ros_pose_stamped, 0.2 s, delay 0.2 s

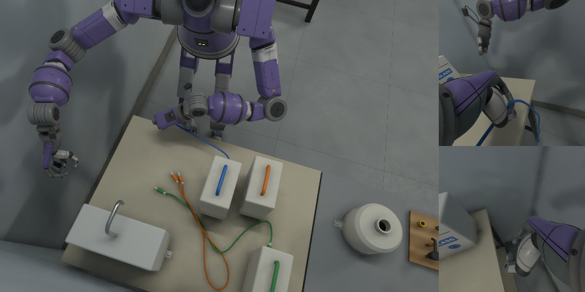R 621 -342 881, 16 59 -79, 68 -64 -34, 12, tips 17 28 106, 17 66 108, 6 44 74, -10 40 66. L 351 -95 838, -22 -24 -95, -54 84 -9, 0, tips 17 -41 107, 19 -51 108, 7 -45 63, -10 -43 55. Base. Camera 864 159 1840, -41 -2 -91, -16 99 5
right_pose: {position: {x: 0.6213, y: -0.3417, z: 0.8815}, orientation: {x: -0.886, y: -0.330, z: -0.190, w: 0.265}}
right_gripper: {position: 0.0121}
right_thumb: {thumb_x: 0.0172, thumb_y: 0.0278, thumb_z: 0.1061}
right_index: {index_x: 0.0173, index_y: 0.0659, index_z: 0.1080}
right_middle: {middle_x: 0.0062, middle_y: 0.0437, middle_z: 0.0743}
right_ring: {ring_x: -0.0100, ring_y: 0.0403, ring_z: 0.0658}
left_pose: {position: {x: 0.3508, y: -0.0953, z: 0.8378}, orientation: {x: 0.272, y: -0.949, z: 0.084, w: 0.138}}
left_gripper: {position: 0.0000}
left_thumb: {thumb_x: 0.0167, thumb_y: -0.0408, thumb_z: 0.1069}
left_index: {index_x: 0.0193, index_y: -0.0506, index_z: 0.1080}
left_middle: {middle_x: 0.0069, middle_y: -0.0446, middle_z: 0.0627}
left_ring: {ring_x: -0.0102, ring_y: -0.0429, ring_z: 0.0555}
base: {forward: 0.0000, left: 0.0000, turn_left: 0.000}

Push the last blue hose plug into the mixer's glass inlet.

right_pose: {position: {x: 0.6212, y: -0.3419, z: 0.8815}, orientation: {x: -0.886, y: -0.330, z: -0.190, w: 0.265}}
right_gripper: {position: 0.0123}
right_thumb: {thumb_x: 0.0171, thumb_y: 0.0276, thumb_z: 0.1061}
right_index: {index_x: 0.0171, index_y: 0.0660, index_z: 0.1080}
right_middle: {middle_x: 0.0063, middle_y: 0.0438, middle_z: 0.0741}
right_ring: {ring_x: -0.0100, ring_y: 0.0403, ring_z: 0.0659}
left_pose: {position: {x: 0.3507, y: -0.0958, z: 0.8380}, orientation: {x: 0.273, y: -0.949, z: 0.084, w: 0.137}}
left_gripper: {position: 0.0004}
left_thumb: {thumb_x: 0.0188, thumb_y: -0.0491, thumb_z: 0.1023}
left_index: {index_x: 0.0210, index_y: -0.0432, index_z: 0.1034}
left_middle: {middle_x: 0.0069, middle_y: -0.0444, middle_z: 0.0634}
left_ring: {ring_x: -0.0102, ring_y: -0.0421, ring_z: 0.0561}
